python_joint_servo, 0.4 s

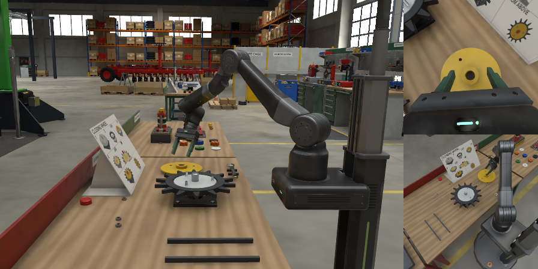R joints 42 62 56 36 73 64, 559 -359 90, 30 48 -82, 85 -52 1, 76. Torso joints 496. Base. Camera 491 1293 510, -2 -98 -19, -100 2 1
arm.servo_j([0.742, 1.078, 0.985, 0.630, 1.267, 1.124])
arm.gripper.move(0.076)
torso.move(0.496)
base.move(0.000, 0.000, 0.000)

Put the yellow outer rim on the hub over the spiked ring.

arm.servo_j([0.743, 1.095, 0.983, 0.632, 1.252, 1.122])
